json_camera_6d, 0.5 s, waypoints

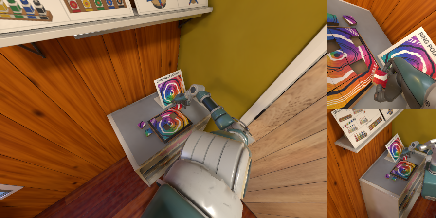R 119 -18 843, 7 62 78, -88 -33 34, 26, tips 16 18 107, 17 75 108, 6 45 63, -10 43 55, -22 42 51. Base. Head -53 49. Camera 1557, 0 -65 -76
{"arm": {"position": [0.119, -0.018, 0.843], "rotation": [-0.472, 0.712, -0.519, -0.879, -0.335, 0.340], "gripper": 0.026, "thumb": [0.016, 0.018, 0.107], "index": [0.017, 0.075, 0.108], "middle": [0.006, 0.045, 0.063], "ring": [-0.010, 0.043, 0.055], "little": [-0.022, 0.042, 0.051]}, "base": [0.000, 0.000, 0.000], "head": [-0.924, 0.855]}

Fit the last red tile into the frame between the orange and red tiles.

{"arm": {"position": [0.089, 0.014, 0.823], "rotation": [0.130, 0.803, -0.582, -0.991, 0.128, -0.045], "gripper": 0.011, "thumb": [0.016, 0.023, 0.106], "index": [0.017, 0.070, 0.107], "middle": [0.006, 0.045, 0.063], "ring": [-0.010, 0.044, 0.055], "little": [-0.022, 0.042, 0.051]}, "base": [0.000, 0.000, 0.000], "head": [-0.923, 0.853]}
